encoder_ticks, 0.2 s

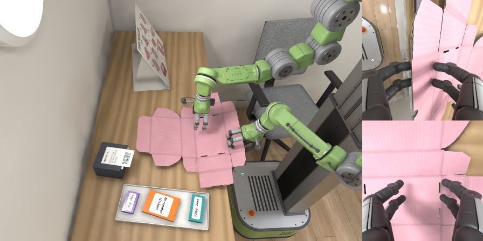R joints -11 -15 74 34 143 113 -115, 499 -114 60, 1 0 -100, -2 -100 0, 76, tips 18 -46 147, 18 46 147, -18 45 147, -18 -46 146. L joints -49 -34 30 104 130 97 18, 352 19 38, 47 -1 -88, 88 -2 47, 35, tips 18 25 130, 18 -25 131, -18 -25 131, -18 26 131. Torso joints 766. Base. Camera 667 608 976, -7 -61 -79, -100 5 5
1919,1877,2889,2431,3677,3329,745,76,18,-46,147,18,46,147,-18,45,147,-18,-46,146,1490,1656,2389,3236,3523,3156,2256,35,18,25,130,18,-25,131,-18,-25,131,-18,26,131,766,0,0,2048

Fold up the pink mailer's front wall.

1913,1833,2878,2460,3692,3299,766,75,18,-46,147,18,46,147,-18,46,147,-18,-46,146,1472,1672,2342,3204,3532,3076,2332,35,18,25,130,18,-26,131,-18,-26,131,-18,26,131,766,0,0,2048
